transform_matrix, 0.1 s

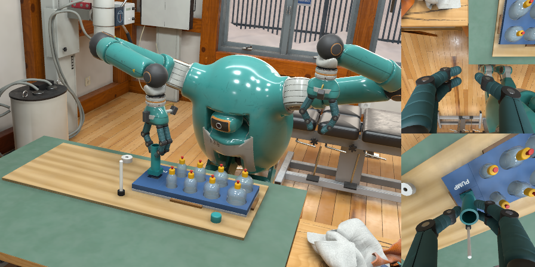R 482 -117 122, 1 3 -100, 35 93 3, 21, tips 0 -20 145, 12 18 146, -12 19 146. L 331 338 243, 0 0 -100, 0 -100 0, 24, tips 0 21 145, 12 -20 146, -12 -20 146. Base. Camera 1638 483 690, -87 -34 -36, -39 92 6
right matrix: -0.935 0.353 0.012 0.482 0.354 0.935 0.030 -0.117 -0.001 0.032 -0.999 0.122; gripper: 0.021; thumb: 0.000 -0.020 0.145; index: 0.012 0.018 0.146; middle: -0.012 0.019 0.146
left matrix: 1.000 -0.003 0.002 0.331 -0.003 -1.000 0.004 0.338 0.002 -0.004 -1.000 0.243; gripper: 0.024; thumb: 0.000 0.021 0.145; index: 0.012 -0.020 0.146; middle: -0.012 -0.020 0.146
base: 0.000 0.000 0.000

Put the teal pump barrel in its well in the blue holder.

right matrix: -0.947 0.321 0.005 0.483 0.321 0.947 0.020 -0.117 0.002 0.020 -1.000 0.119; gripper: 0.007; thumb: 0.000 -0.009 0.142; index: 0.012 0.010 0.144; middle: -0.012 0.010 0.144
left thumb: 0.000 0.021 0.146; middle: -0.012 -0.021 0.146
